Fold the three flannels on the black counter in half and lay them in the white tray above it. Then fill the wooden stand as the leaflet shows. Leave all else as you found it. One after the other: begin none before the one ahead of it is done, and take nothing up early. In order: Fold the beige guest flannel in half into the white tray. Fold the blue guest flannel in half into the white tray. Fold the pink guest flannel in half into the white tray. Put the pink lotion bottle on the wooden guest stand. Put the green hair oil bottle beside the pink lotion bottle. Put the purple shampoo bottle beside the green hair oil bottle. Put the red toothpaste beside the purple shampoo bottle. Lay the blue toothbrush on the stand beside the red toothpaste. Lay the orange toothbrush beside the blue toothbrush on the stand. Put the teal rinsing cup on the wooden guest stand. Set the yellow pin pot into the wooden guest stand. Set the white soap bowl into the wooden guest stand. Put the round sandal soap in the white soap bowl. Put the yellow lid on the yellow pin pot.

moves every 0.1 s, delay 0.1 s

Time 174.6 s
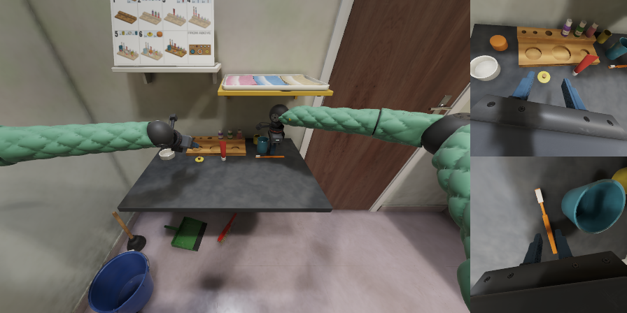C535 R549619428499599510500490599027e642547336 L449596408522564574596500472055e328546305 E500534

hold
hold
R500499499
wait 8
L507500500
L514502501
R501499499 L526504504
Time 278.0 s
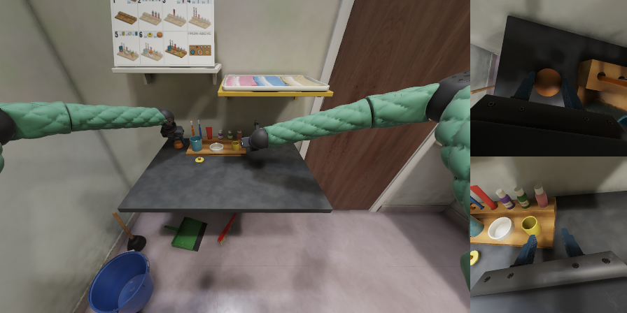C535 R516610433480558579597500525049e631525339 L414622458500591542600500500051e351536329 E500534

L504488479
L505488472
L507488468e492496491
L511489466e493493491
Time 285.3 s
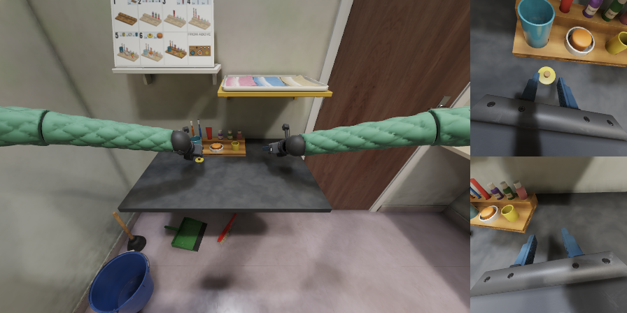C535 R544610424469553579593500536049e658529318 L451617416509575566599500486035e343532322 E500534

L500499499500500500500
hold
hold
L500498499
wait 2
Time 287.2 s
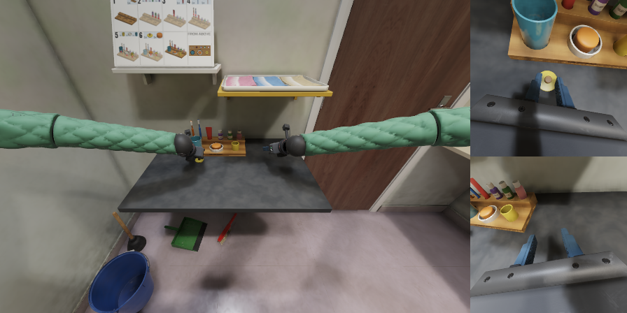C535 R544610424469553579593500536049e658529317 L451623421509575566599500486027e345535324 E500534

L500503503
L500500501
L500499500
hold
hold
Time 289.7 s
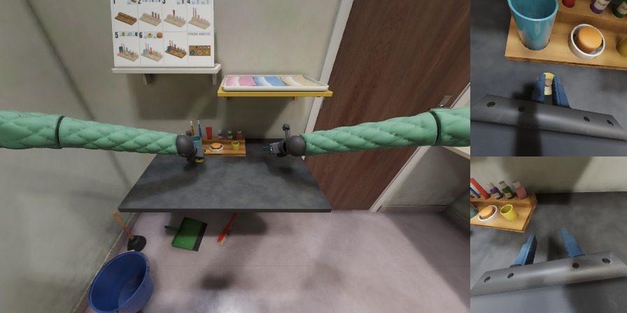C535 R544610424469553579593500536049e658529317 L452625423509575566599500486014e346536325 E500534

L505484500e507492505
L512483502500502500500e511490508
L520483505500505500500
L528482508500507500500
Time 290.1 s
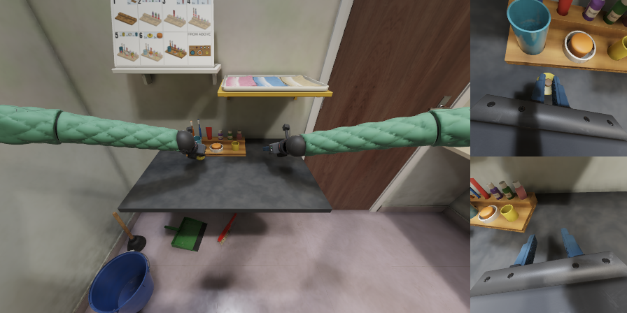C535 R544610424469553579593500536049e659529317 L454619423510575566599500485014e347532326 E500534

L535482511501508500500
L537484512501508500500
L539484513500509500500
L538486515500509500500
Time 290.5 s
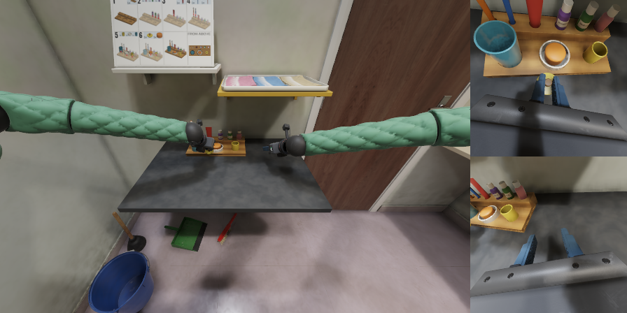C535 R544610424469553579593500536049e658529317 L468613428517574565597500474014e355528332 E500534

L536488518500509500500
L535491520501509499500e532497521
L535491521501509499500
L532493520500507500500
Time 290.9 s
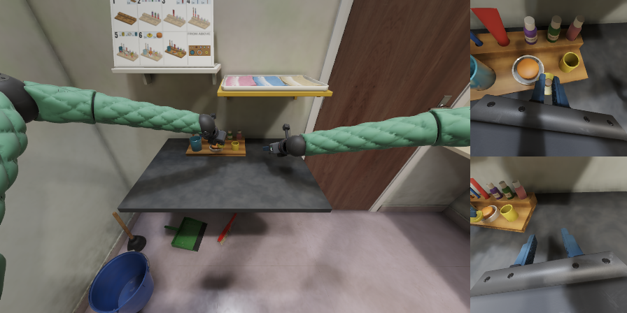C535 R544610424469553579593500536049e658529317 L483609435526575562592500462014e367524339 E500534

L529494519500506500500
L525497516
R499498499 L519499513501502500500
L513502508
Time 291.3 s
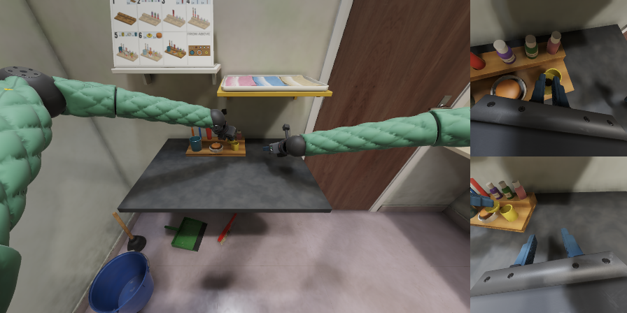C535 R543610423469553579593500536049e658529317 L496607444531575559589500454014e378524345 E500534

L508503505
L503503502
L500501500
hold
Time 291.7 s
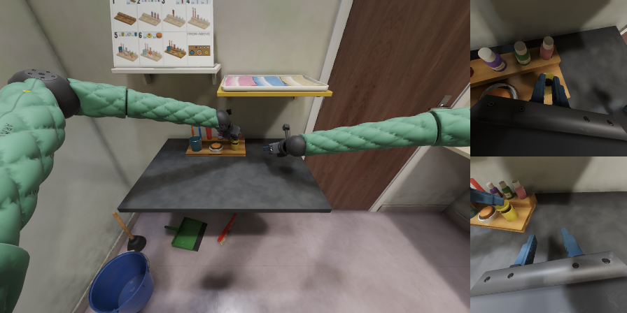C535 R543610423469553579593500536049e658529317 L501609447531574559588500453014e383525348 E500534

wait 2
L499499499
hold
L498499499
hold
L498499499
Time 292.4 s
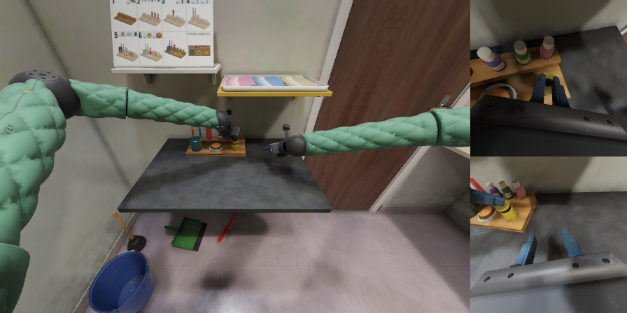C535 R543610423469553579593500536049e658529317 L500609447531574559588500453014e383526348 E500534

hold
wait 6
L500499498
hold
L500500498
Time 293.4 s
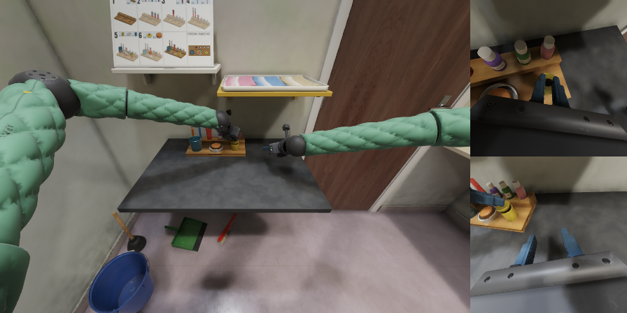C535 R543610423469553579593500536049e658529317 L500609447531574559588500453014e382526348 E500534

L500501498
L500503499
L499503499
L499503499
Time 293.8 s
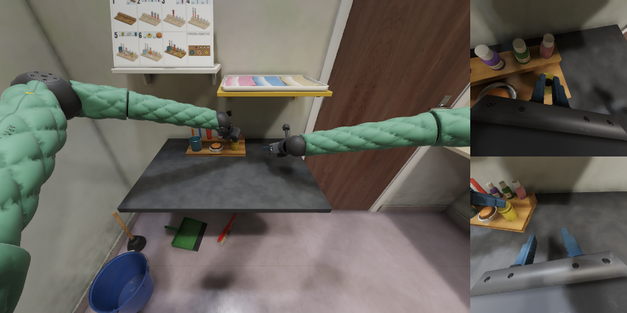C535 R543610423469553579593500536049e658529317 L501611447531574559588500453014e383526348 E500534

L499502498
L499502498
L499501499
hold
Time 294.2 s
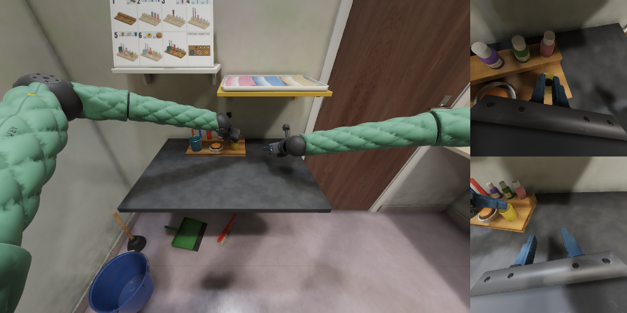C535 R543610423469553579593500536049e658529317 L501612446531574559588500453014e383527349 E500534

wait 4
L500498498
hold
hold
L499498499
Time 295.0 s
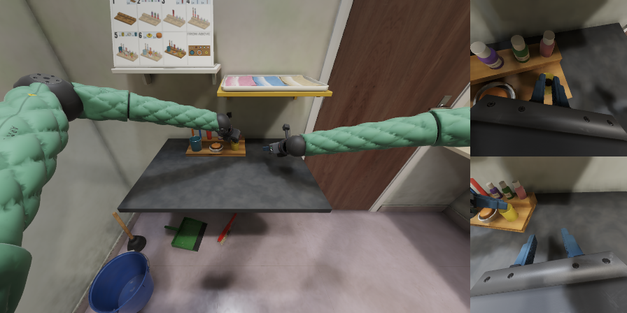C535 R543610423469553579593500536049e658529317 L501612446531574559588500453014e383527349 E500534

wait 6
L499499499500500500510
L499499499500500500508
hold
L499498498
L499498498500500499506
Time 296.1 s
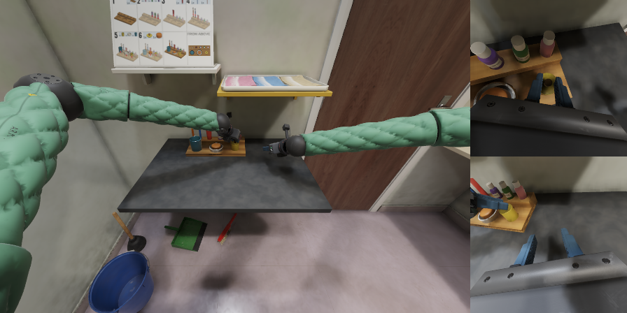C535 R543610423469553579593500536049e658529317 L501612446531574559588500453022e383527349 E500534

hold
L499499499500500500500
hold
hold
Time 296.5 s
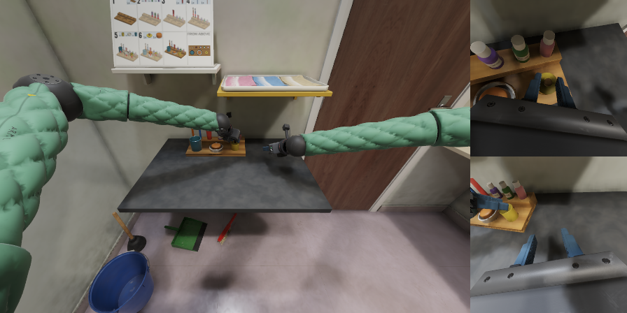C535 R543610423469553579593500536049e658529317 L501612446531574559588500453029e383528349 E500534

L498497498
L498495496
L497491494500500500503
L495489492500500500507
L491488490e496496497
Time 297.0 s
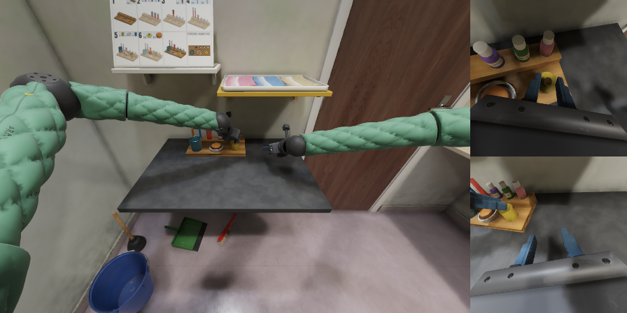C535 R543610423469553579593500536049e658529317 L500611445531574559588500453032e382527348 E500534

L488490486502499499504e492497495
L481491482503497498500e482502491
L474495478504496498504
L470496476505496497500
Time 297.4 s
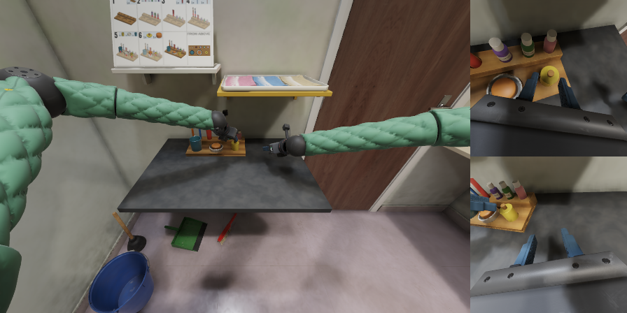C535 R543610423469553579593500536049e658529317 L495607440531573561589500455040e375524344 E500534

L469498475506496497503
L466498477506496497500
L464497479505496498503
L461497483504497498500
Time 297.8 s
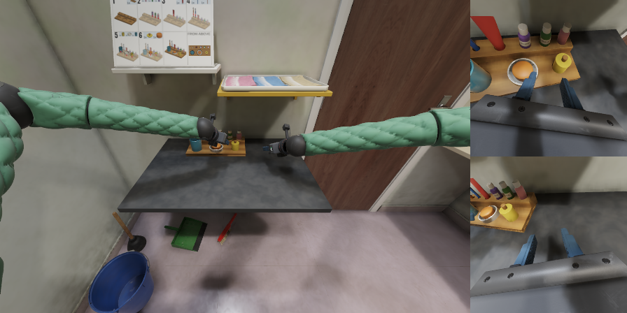C535 R544610423469553579593500536049e658529317 L482606431530566569592500461047e360529335 E500534

L456498486504497498500
L453498488504498499500
L453498489503498499505e469508471
L452498489503498499500
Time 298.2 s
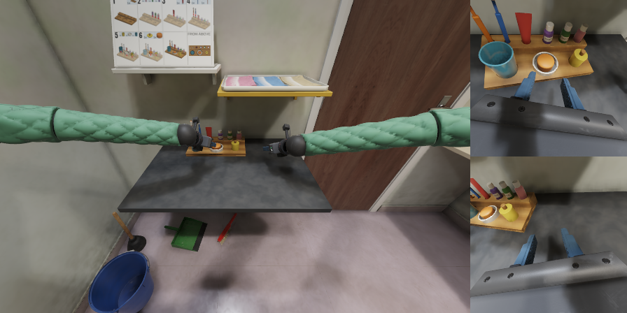C535 R544610424469553579593500536049e658529317 L465605425528561574593500464050e344534323 E500534

L453498489503499499503
L451499488503499499500
L452498489503498499500
L453498489504498499500
